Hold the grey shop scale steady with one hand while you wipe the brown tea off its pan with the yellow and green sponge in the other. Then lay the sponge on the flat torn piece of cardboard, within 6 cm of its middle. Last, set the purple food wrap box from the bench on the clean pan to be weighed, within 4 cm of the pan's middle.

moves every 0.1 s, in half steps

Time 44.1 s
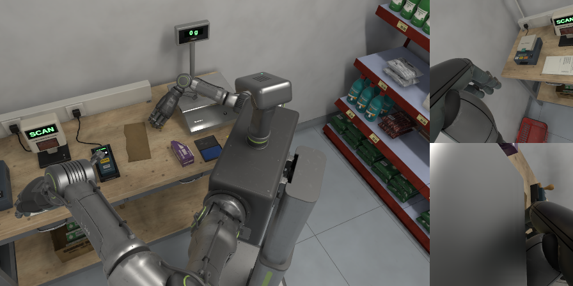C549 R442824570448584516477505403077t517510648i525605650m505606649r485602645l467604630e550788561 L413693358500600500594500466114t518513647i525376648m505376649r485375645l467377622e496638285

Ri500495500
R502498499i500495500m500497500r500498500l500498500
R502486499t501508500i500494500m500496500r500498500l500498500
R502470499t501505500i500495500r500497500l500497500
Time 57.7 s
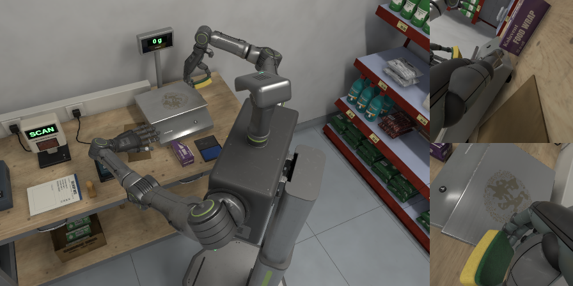C549 R493786606538592513414540467077t518508648i525604649m505602649r485596645l467599630e573740587 L420824519505585552414530459034t566377589i532333620m505317621r479327616l453354602e449774424

R375502454533492540500 L504526512
R379502456533492540500 L500520510
R383502461531492542500 L499516506
R387500468531492542500 L500510503
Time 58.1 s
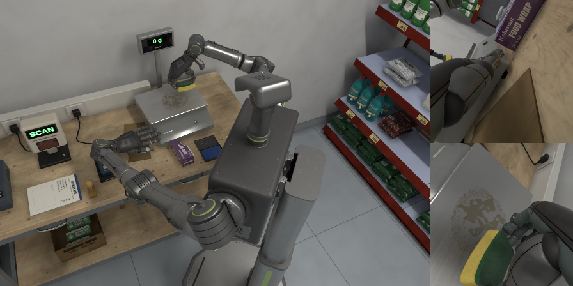C549 R470787600515593533408525470077t518508648i525604649m505602649r485596645l467599630e566751585 L420829522505585552413530460035t566377589i532332619m506317620r479327615l453354602e447769427

R390500479530492543500 L500508500m499500500
R396500489528490541500 Li500497496
R403504498527490537500 Lr500502502
R423514503524492530500 Li500497496
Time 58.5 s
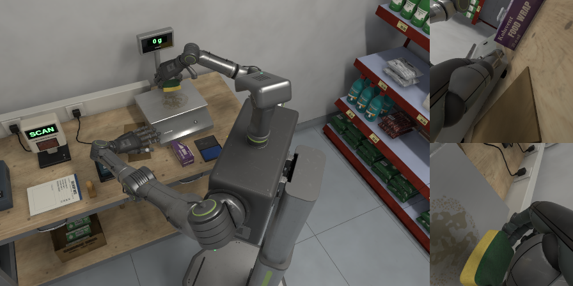C549 R453787599493588547406510468077t518508648i525604649m505602649r485596645l467599630e559762580 L420829522506585553413531461036t566377589i532331617m505316619r479326614l453354602e445766428

R441524504519492523500 Li500497496m500502502r500503503
R466528502513494516500 Li500497495
R483528501 Li500498495m500503503r500503504
hold
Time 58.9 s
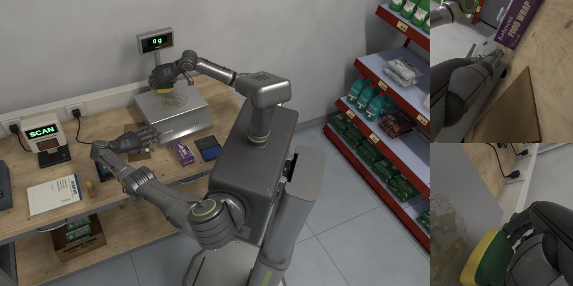C549 R446792600485584552406504466077t518508648i525604649m505602649r485596645l467599630e556770576 L420829522506585553413531461037t566377589i531329614m505316619r479326614l453354602e445766428

R500510500 Li501498496m500504504r500504505
R502502499501500502500 Li500500501m499504505
Li500502504r500504505
R500498497 Li500502503r500505505
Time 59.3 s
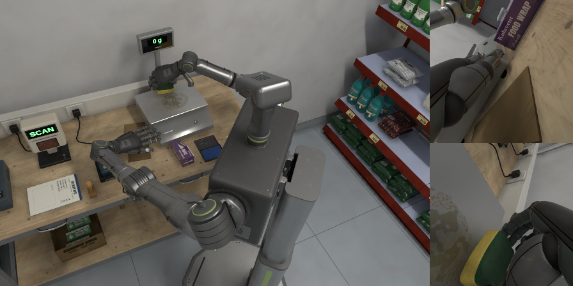C549 R446793600484584552406504466077t518508648i525604649m505602649r485596645l467599630e557771575 L420829522506584553413531461036t566377589i532329615m505316620r479326615l453354602e445766428

Lm500504505r500505505
R500500497 Lm500505505r500505505
R500506497 L500502497
R500516497
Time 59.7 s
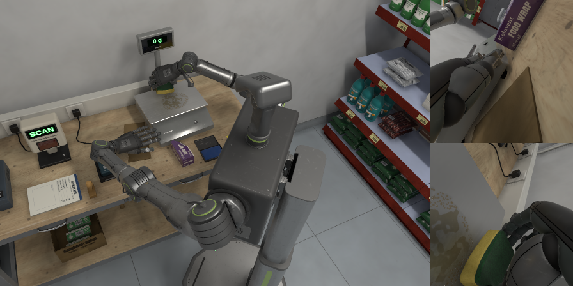C549 R446793600484584552406504466077t518508648i525604649m505602649r485596645l467599630e557772575 L421829522506584553413531461036t566377589i532329615m505317620r479327615l453354602e445766428

R500526497 Lr501505506
R502532496 Lm499505506
R507528487
R511520473
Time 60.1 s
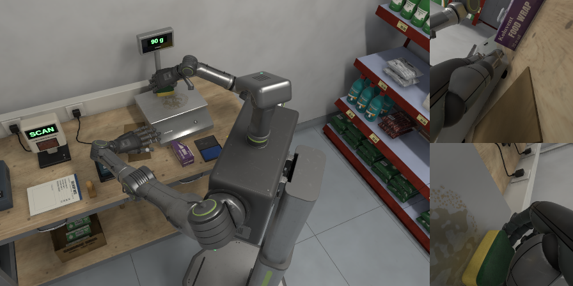C549 R446797599484584552406504466077t517508648i525604649m505603649r485596645l467599630e557775573 L420829522506584554413531461036t566377589i532329615m505317621r479327616l453354602e445765428

R517512455
R522506438
R526502427
R528502423
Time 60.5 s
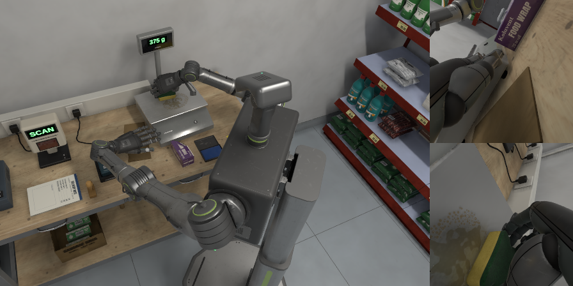C549 R449799592484583553406504466078t515508648i525603649m505603649r485596645l467599630e560778570 L420829522506584554413531461036t566377589i532329615m505317621r479328616l453354602e445765428

R528500420
R528500420
R530500419
R530500419
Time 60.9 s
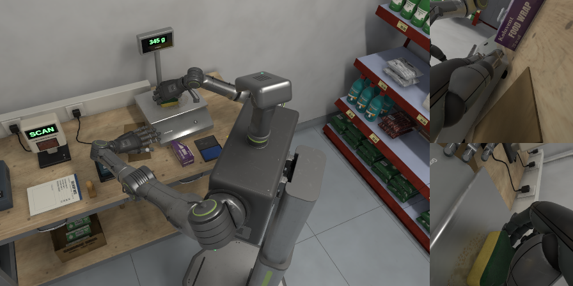C549 R454799578484583553406504466078t515508648i525603649m505603649r485596645l467599630e562783566 L420829522506584554413531461036t566377589i532329615m505317621r479328616l453354602e445765428

R531500421 Lm499505506r500505505
R529502425
R529502438
R532502454 Lm499505505
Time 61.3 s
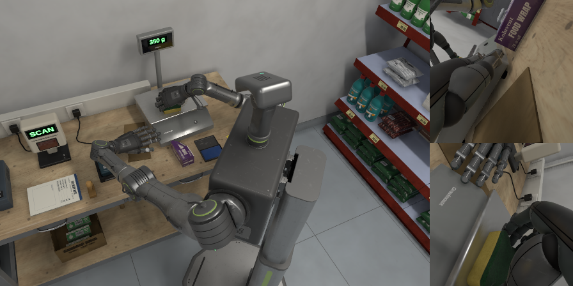C549 R458799567484583553406503465078t515508648i525604649m505603649r485596645l467599630e564789561 L421829522506584554413531461035t566377589i532329615m505317622r479328616l453354602e445765428

R541500477 Lm499504504
R549500497 Lm500505505
R550500514t503505500
R541502526i500497500
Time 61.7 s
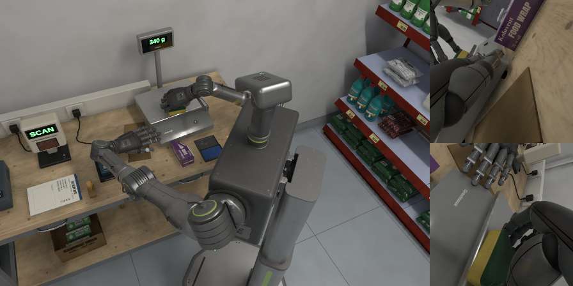C549 R464799566484583553406504466078t516508648i525604649m505603649r485596645l467599630e571786562 L421829522506584554413531461035t566377589i532329615m505318621r479328616l453354602e445765428

R522502539t502505500
R502500550 Lr501504505
R486500563t501503500
R478500572
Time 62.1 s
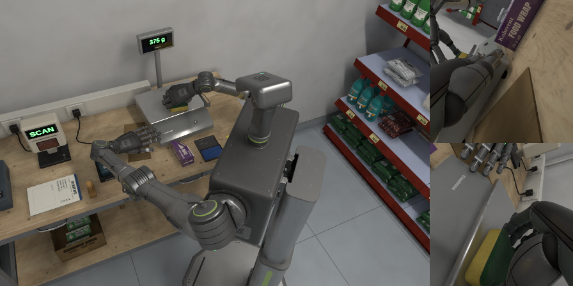C549 R465799574484584552406504466077t517508648i525604649m505603649r485596645l467599630e576779567 L421829522506584554413531461035t566377589i532329615m505318621r479328616l453354602e445765428

R475500577
R473500578
R473500578
R473500578
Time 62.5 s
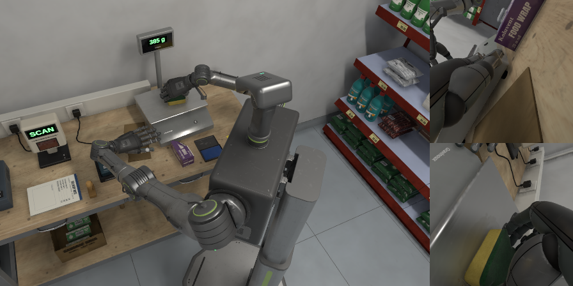C549 R461799586484584552406504466078t517508648i525604649m505603649r485596645l467599630e574774572 L421829522506584554413531461035t566377589i532329615m505318621r479328616l453354602e445765428

R473500578
R472500577i500498500
R477500573
R483498565 Lm499504505r500504504
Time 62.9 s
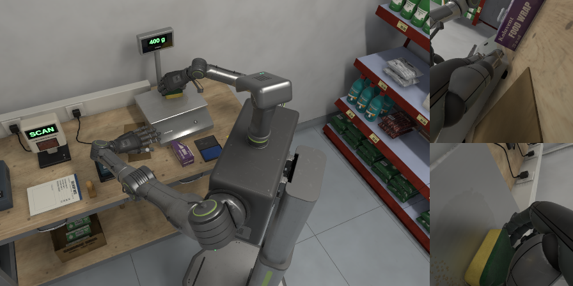C549 R457799598484584552406504466078t517508648i525604649m505603649r485596645l467599630e570770574 L421829522506584554413531461035t566377589i532329615m505318621r479328616l453354602e445765428

R502500550
R522500536
R540500524 Lm499504504
R551500515
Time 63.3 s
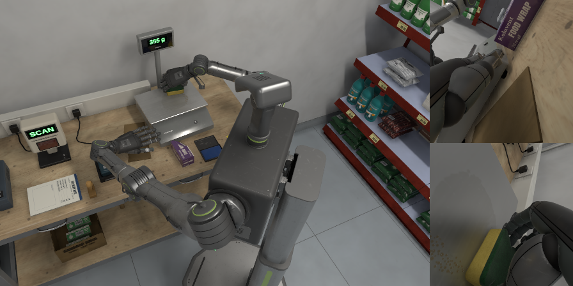C549 R460799604484584552406504465078t517508648i525604649m505603649r485596645l467599630e573766577 L420829522506584554413531461036t566377589i532329615m505317621r479328616l453354602e445765428

R549500497
R542500479 Lm499505505
R536500455 Lr500504505
R532500438
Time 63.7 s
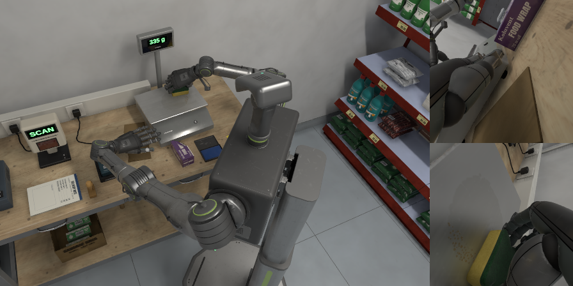C549 R466799602484583553406504466078t516508648i525604649m505603649r485596645l467599630e581761577 L421829522506584554413531461035t566377589i532329615m505317621r479328616l453354602e445765428

R530500426
R529500422
R529500422 Lr500503504
R528500420
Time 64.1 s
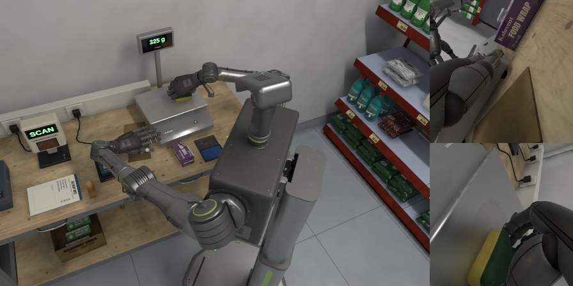C549 R471799589484583553406504466078t516508648i525604649m505603649r485596645l467599630e586762576 L420829522506584554413531461035t566377589i532329615m505318621r479327616l453354602e445765428

R530500419 Lm500505505r500502503
R528500420 Lr500504504
R528500426 Lm500505506r500504504
R525496436 Lm500505506r500503503
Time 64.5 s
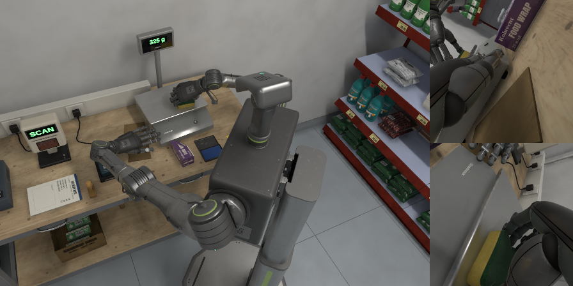C549 R475799577484583553406504466078t516508648i525604649m505603649r485596645l467599630e588766573 L420829522507584554413532461035t566377589i532329615m505319622r479329618l453354602e445765428

R518482452
R513466469 Lm500503504r500502501
R507440484 Lr500501500
R504420492 Lr500501500
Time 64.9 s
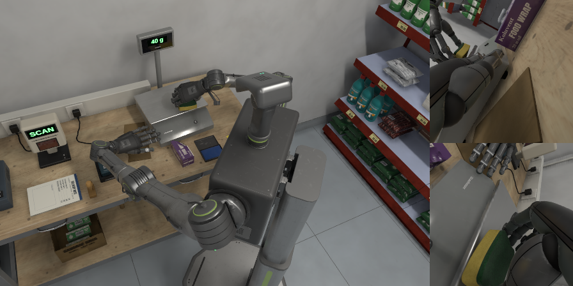C549 R477793572484584553406504466078t518508648i525604649m505603649r485596645l467599630e589763574 L420829522507584554413532461035t566377589i532329615m505318623r479329618l453354602e444765428

R502420496 Lr500501499
R500432497 Lm500504504r500500498
R502458496 Lr500500497
Lm500504504r500501499
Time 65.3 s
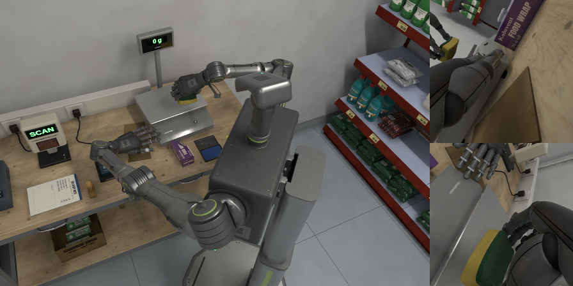C549 R477783572484584552406504466077t518508648i525604649m505603649r485596645l467599630e588749581 L420829522506584554413531461036t566377589i532329615m505317621r479328614l453354602e444765428

Lm500503504r499498496
R502494499 Lm500504504r499496495
Lm500504504r500499501
Lm499505505r500499501
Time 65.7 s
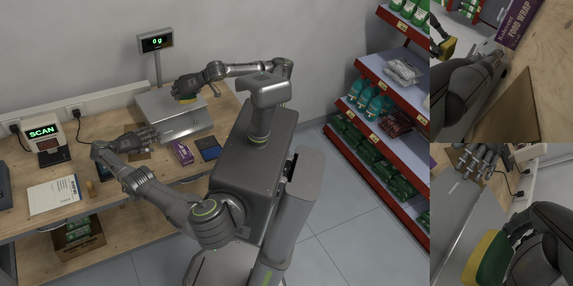C549 R477783572484584552406504466077t518508648i525604649m505603649r485596645l467599630e588747581 L420829522506584553413531461036t566377589i532329615m505316620r478325612l453354602e444765428

R500498497 L503500497r501502504
R492496491497500500500 L503496495r500502503
R482494481490498500500 L505490493m499506506
R462488466482498499500 L506476485r500502503
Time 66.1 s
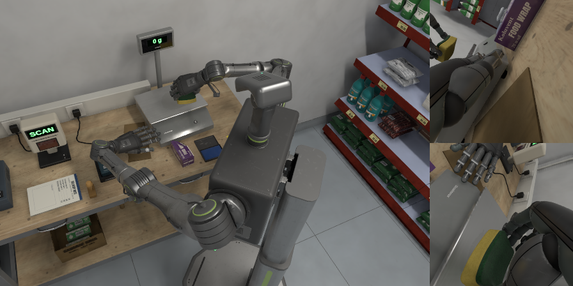C549 R476782571484585551406503465077t518508648i525604649m505603649r485596645l467599630e586749581 L420829522506585553413531460035t566377589i532329615m505317621r478327614l453354602e445767427

R442482454470496498500 L505460478
R419478445462494497500 L497440464r500501501
R402476440456492497500 L485426453501500502500m500498499
R391478442455490495500 L469422433503502500500m501496497
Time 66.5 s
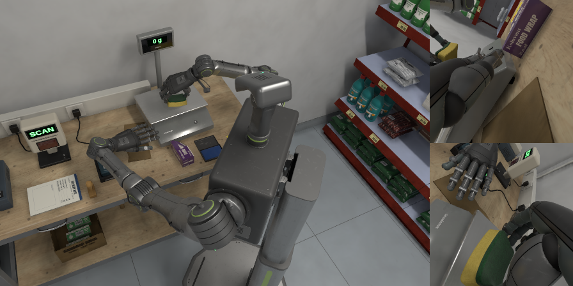C549 R463780562484594531407497463077t518508648i525604649m505603649r485596645l467599630e571760580 L419820517504585553413529460034t566377589i532329615m504320624r479328617l453354602e449776423

R382480444454490494500 L455426416506504501500m501496496r500499499
R376488449454488491500 L441440396508506501500
R373496451454488488500 L434456381510508502500
R374506453456486484500 L433474366512510506500
